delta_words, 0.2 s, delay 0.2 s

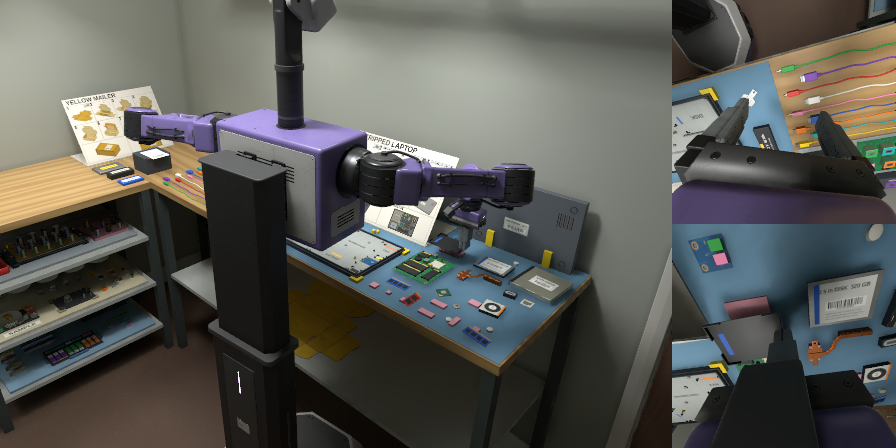R 394 778 1418, 0 100 0, 74 0 -68, 1. L -274 709 1676, 0 100 0, -37 0 93, 94. Base. Camera 840, 0 45 89, 100 -1 0

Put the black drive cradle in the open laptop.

R left 121 up 5 near 21 tipaway 0 close 1 L up 1 near 1 tipaway 0 B500500500
